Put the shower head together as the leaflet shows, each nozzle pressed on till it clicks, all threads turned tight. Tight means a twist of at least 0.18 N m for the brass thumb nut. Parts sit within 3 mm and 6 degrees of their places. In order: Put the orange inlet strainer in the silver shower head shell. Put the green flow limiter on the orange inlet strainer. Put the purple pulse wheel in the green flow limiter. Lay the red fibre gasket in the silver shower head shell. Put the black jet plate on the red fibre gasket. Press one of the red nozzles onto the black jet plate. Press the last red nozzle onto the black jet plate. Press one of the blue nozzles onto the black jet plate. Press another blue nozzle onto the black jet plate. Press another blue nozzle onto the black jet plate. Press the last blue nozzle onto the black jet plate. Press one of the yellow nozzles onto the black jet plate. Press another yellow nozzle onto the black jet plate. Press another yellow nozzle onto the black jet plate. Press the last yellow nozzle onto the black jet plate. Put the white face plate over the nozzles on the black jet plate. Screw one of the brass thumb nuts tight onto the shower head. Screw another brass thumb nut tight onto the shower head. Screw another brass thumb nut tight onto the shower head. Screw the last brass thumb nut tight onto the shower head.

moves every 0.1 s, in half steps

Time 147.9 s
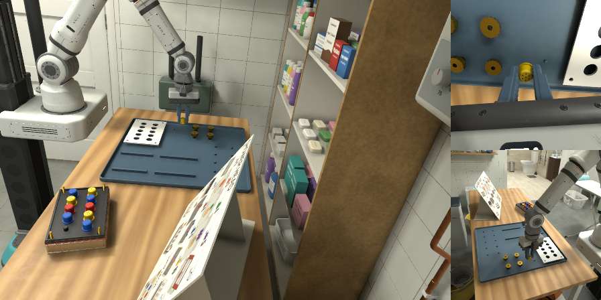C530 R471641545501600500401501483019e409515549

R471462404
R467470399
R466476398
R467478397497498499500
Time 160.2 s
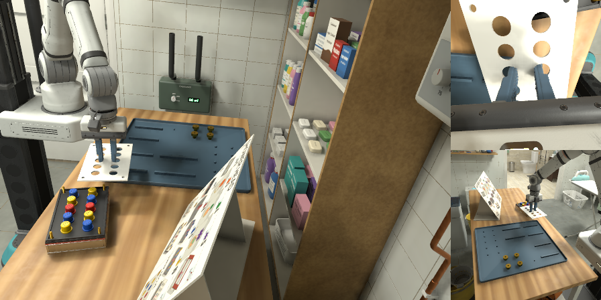C530 R429632447500600500402500483023e387516506

R489498390499494498500
R489500390499494498500
R487502390498494501500
R487504395498494501500
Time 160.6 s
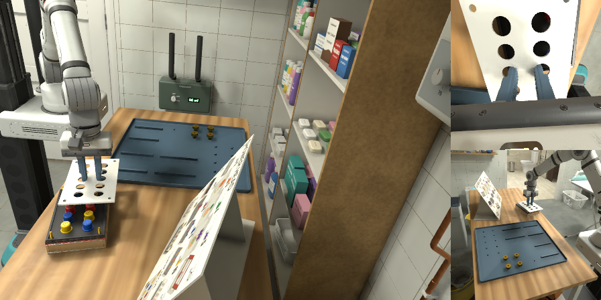C530 R426632424500600500402500478023e388525493

R489508410
R490510430499496498500
R496508461
hold
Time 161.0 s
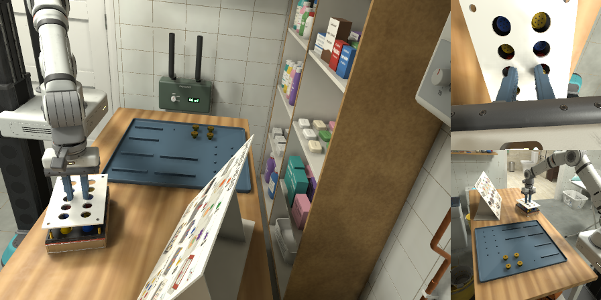C530 R425634408500600500403500475023e388534483

R500498500498500501500
hold
hold
R501510502
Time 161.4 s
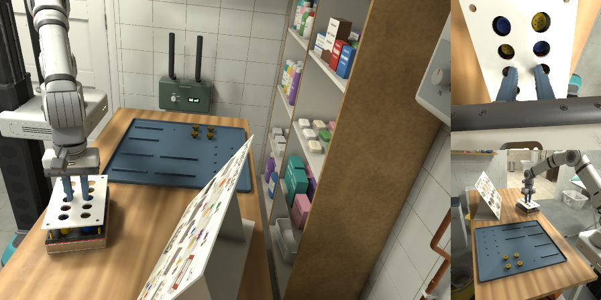C530 R425634408500600500403500475023e388533483

R502518503
R501520502
R500514500
R500510500
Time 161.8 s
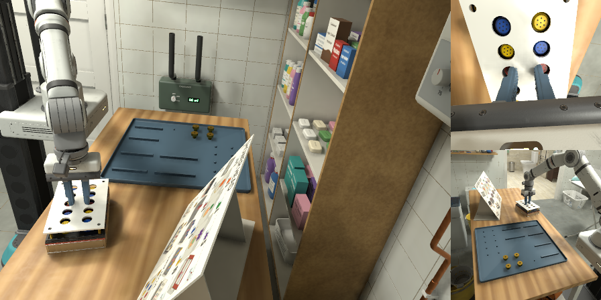C530 R425637409500600500403500475023e389535482

R500506500
R500504500
hold
hold
R500500500500500500510
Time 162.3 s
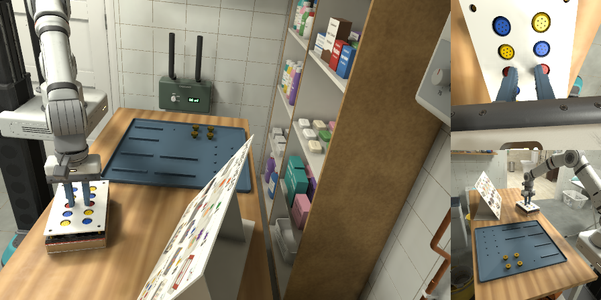C530 R425638409500600500403500475023e389535482

R500500500500500500507
hold
hold
hold
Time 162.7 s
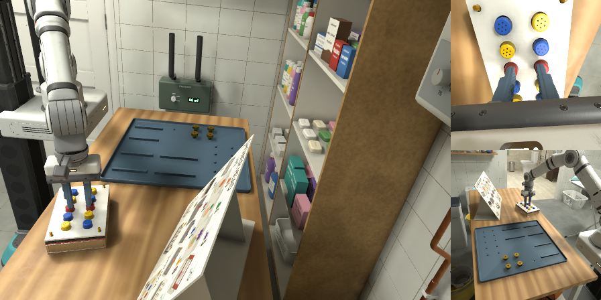C530 R425638409500600500403500475030e389535482

hold
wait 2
R506472515500492500504
R515444535500482500500
R530438561500472500500
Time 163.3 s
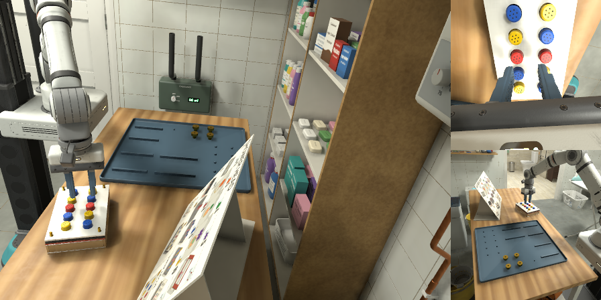C530 R427631413500600500406500467034e389531486

R540456583500466500500
R547472595500462500500
R547480600500462500500
R548488602501462502500
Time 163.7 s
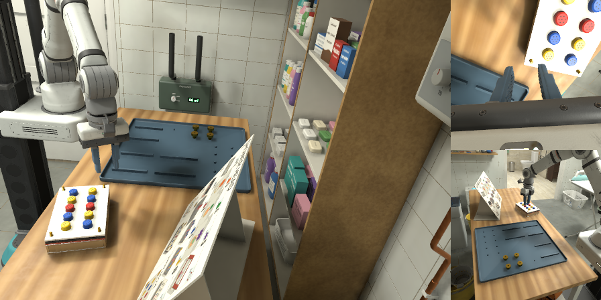C530 R436625434500600499418500443034e390522499

R549494599503462501500
R549498601502462499500
R548500602502462499500
R548502602500462500500
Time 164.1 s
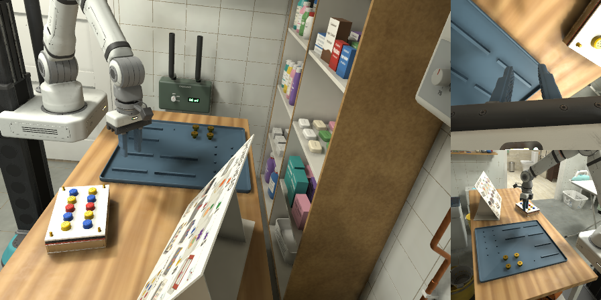C530 R447625455500600500437500422034e393516510

R549504599500462500500
R549506599502462499500
R549506601502462499500
R548510602500462500500
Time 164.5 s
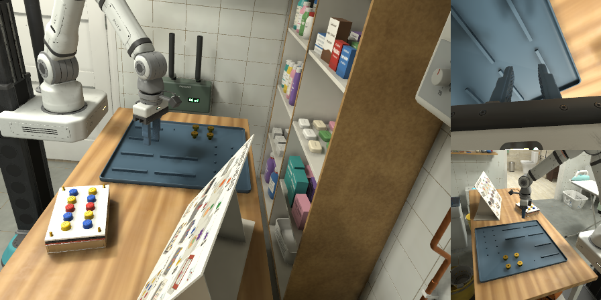C530 R457626476500600499461500408034e396513520

R548510602500462500500
R549512599502462499500
R549512599502462499500
R547514600503462501500
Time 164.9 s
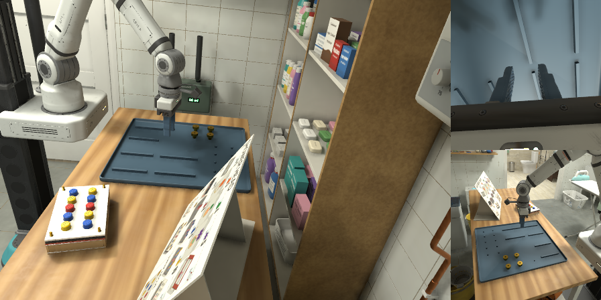C530 R467629497500600500488500401034e400513528

R547516600500462500500
R549518599500462500500
R549518599502462499500
R548520597502462499500
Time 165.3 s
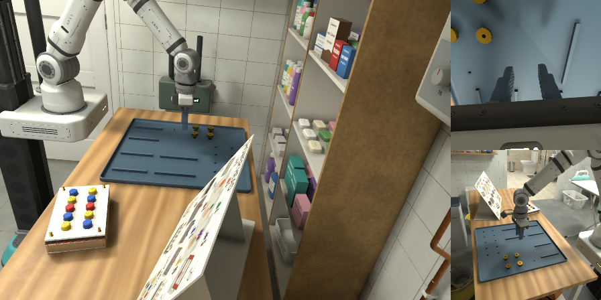C530 R477633519500600500516500401034e407515536

R545522592502464499500
R538524580500468500500
R530522561500474500500
R515514535502486499500
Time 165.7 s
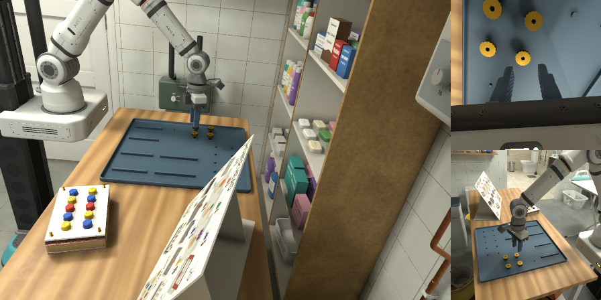C530 R485638534500600499537500407034e414518543

hold
R500500500
R500500500500500500500
hold
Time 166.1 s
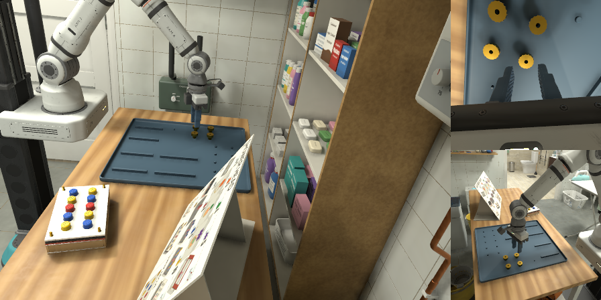C530 R485638535500600500538500407034e415519543

R500502500
R499522498
R499542498
R500544500
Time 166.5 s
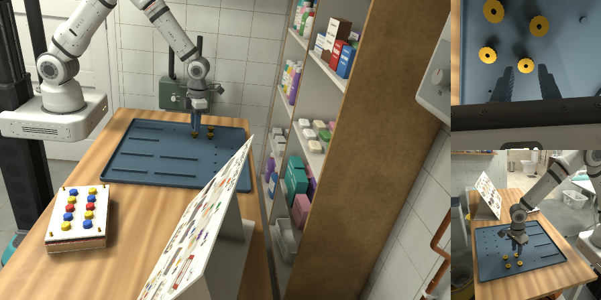C530 R485644534500600500538500407034e417521543

R500534500
R500522500
R500514500
R500506500
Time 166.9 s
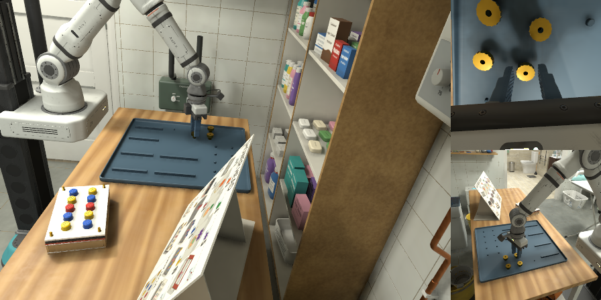C530 R485648534500600500538500407034e420523543

hold
hold
R500500500500500500485
hold
hold
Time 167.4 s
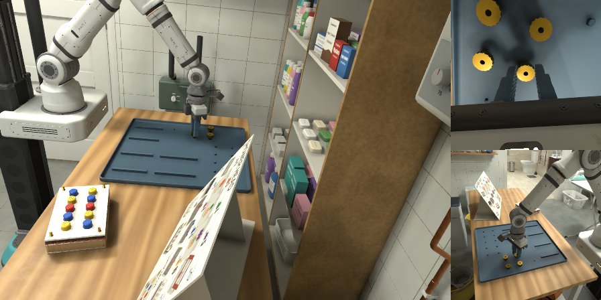C530 R485648534500600500538500407024e420523543

hold
hold
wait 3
R499464498
R495432491500496500500
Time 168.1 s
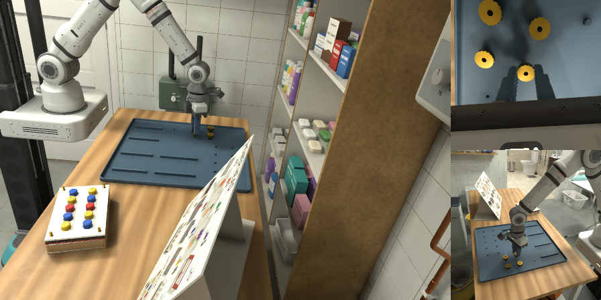C530 R485644534500600500538500407023e419522543

R478428460500482500500
R460448424500468500500
R450466402500460500500
R446474400500456500500
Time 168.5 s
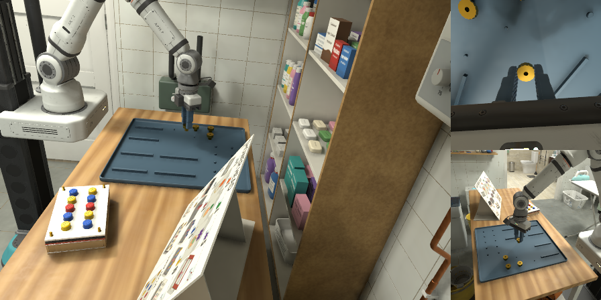C530 R477633518501600500558500419023e409516538

R447478401498454501500
R448480399498454501500
R448484399498454501500
R448484399498454501500
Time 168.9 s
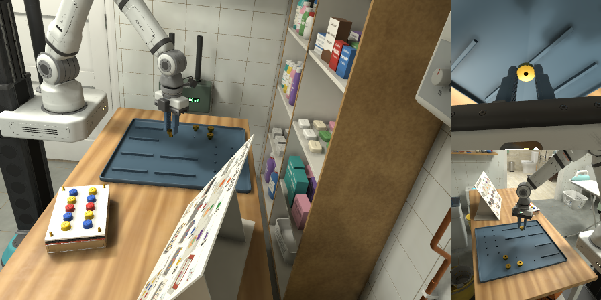C530 R466630497500600500582500443023e401513530

R448486399498454501500
R448486399500454500500
R446488400500456500500
R446488400498456501500
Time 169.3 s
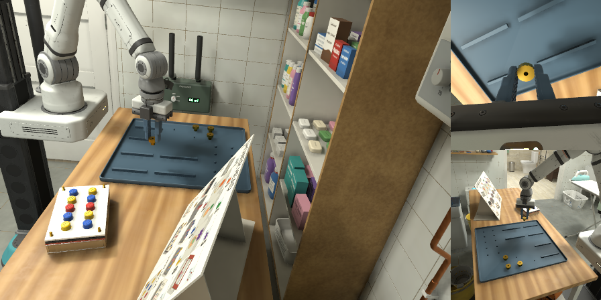C530 R454627476501600501596500472023e396513522

R448490399498454501500
R448490399498454501500
R448492399500454500500
R448492399500454500500
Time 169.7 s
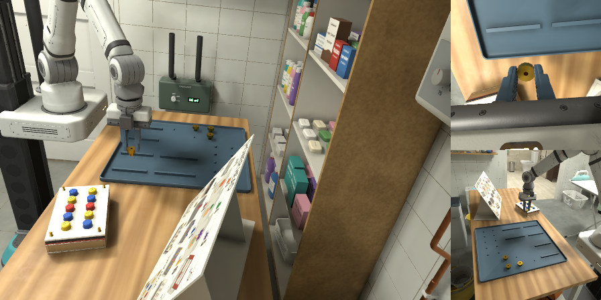C530 R443625454500600501600500505023e392514513

R448496399498454501500
R450498402498456501500
R456504417500462500500
R466508434500470500500
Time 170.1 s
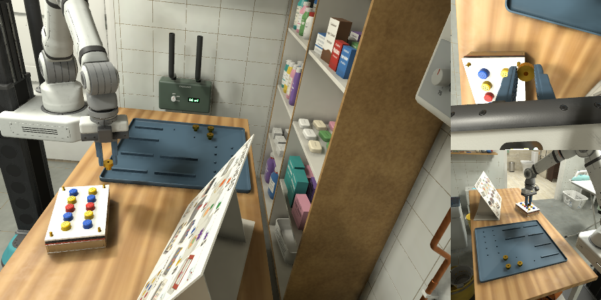C530 R433625435500600501594500534023e389519502

R479506463498482501500
hold
hold
hold
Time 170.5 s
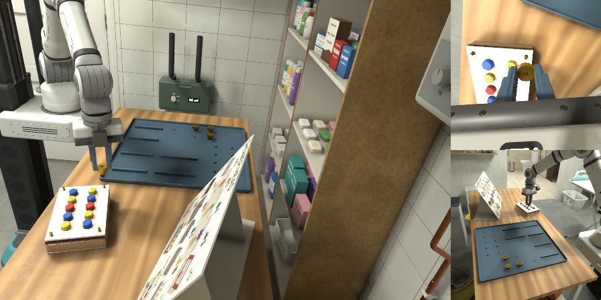C530 R432626432500600500592500539023e389520500

R500516500
R500532500
R500536500
R502530499
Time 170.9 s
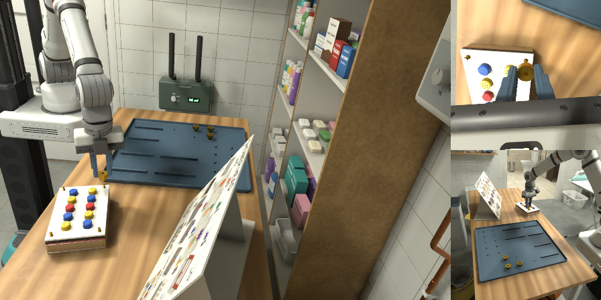C530 R432632432500600500592500539023e390522498

R501522502
R500520500
R500516500
R500514500
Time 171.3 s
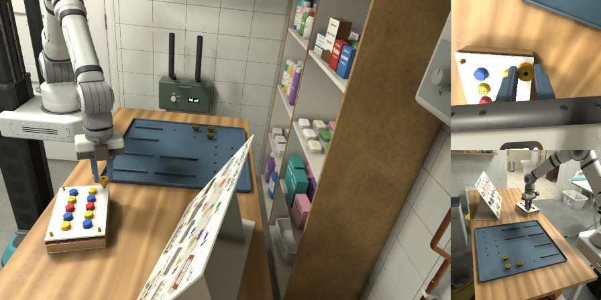C530 R432636432500600500592500539023e391524496

R500510500
hold
hold
R500502500500516500500
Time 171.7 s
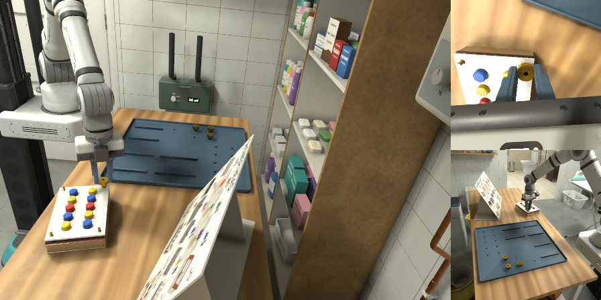C530 R432636432500600500592500538023e391524496

R500502500499538498500
R500502500499570498500
R500502500500598500500
R500502500502612499500
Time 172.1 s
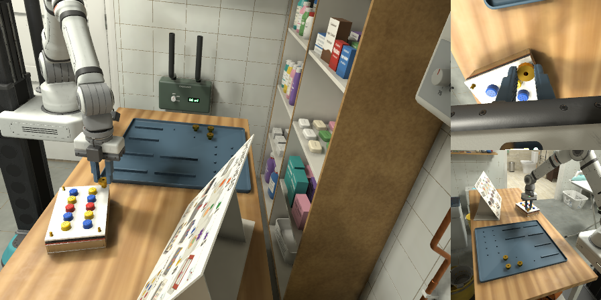C530 R432636432500600500599500484023e391524496

R500502500500614500500
R500502500500616500500
R500502500500616500500
R500502500500614500500
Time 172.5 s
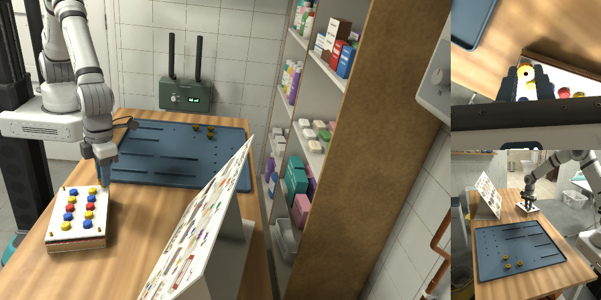C530 R432636432500600500554500416023e391524496

R498502501500614500500
R498502501500616500500
R498502501500616500500
R498502501500614500500
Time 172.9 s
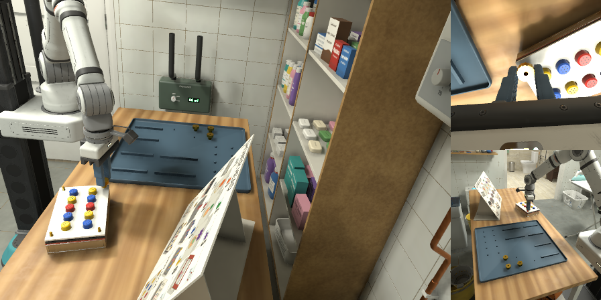C530 R432636432500600500475500403023e391524496

R499502503500614500500
R499502503500616500500
R499502503502616499500
R499502503502614499500
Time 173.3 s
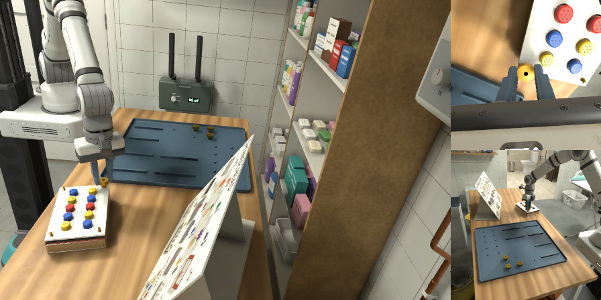C530 R432636432500600500412500453023e391524496

R499502503500614500500
R500502504500614500500
R500502504502616499500
R500502504502616499500
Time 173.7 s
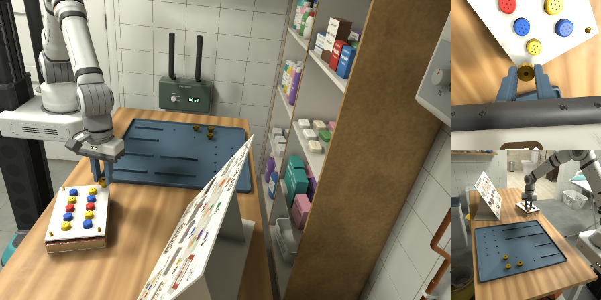C530 R432636431500600500406500534023e391524496

R502502503502614499500
R502502503500614500500
R502502503500616500500
R502502503499616498500
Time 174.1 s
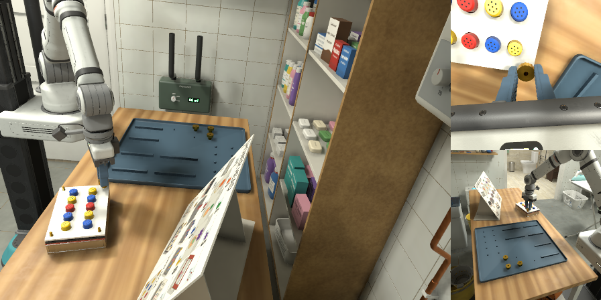C530 R432636432499600500461500592023e391524496

R502500503499614498500
R502500503502614499500
R501500502502614499500
R501500502499616498500
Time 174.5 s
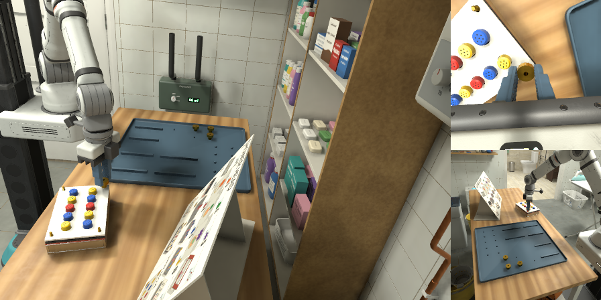C530 R432636432500600500542500591023e391524496

R503500501500608500500
R503500501500568500500
R503500501500526500500
hold
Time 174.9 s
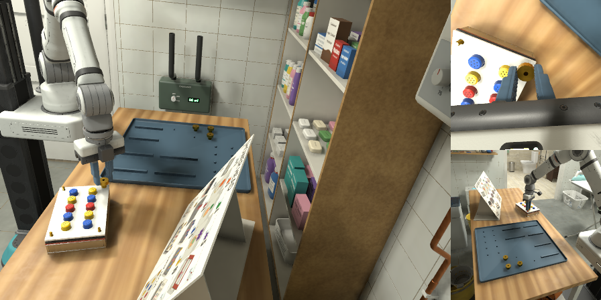C530 R432637432500600500575500566023e391524496

hold
R501500502500498500510
R501500502500498500508
hold
hold
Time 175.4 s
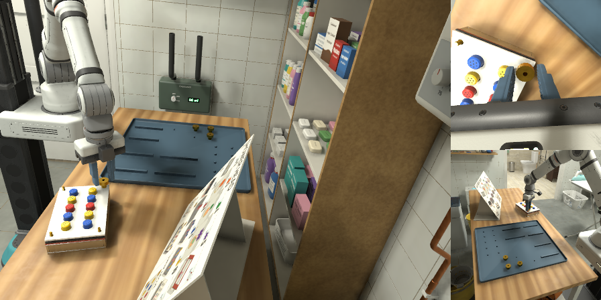C530 R432637432500600500575500567031e391524496

R499500498499496498500
R501500497500484500500
R501498497500464500500
R502498499500432500500
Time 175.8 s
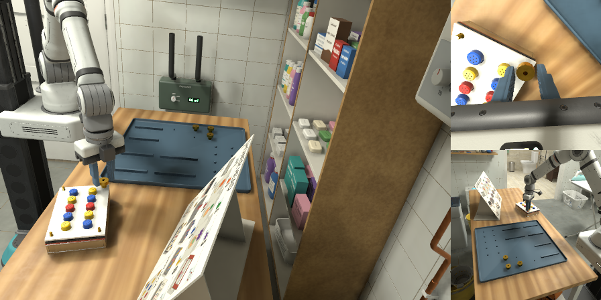C530 R432637432500600500565500576031e391524496

R500498500500404500500
R500500500500390500500
R500500500500388500500
R500500500500388500500
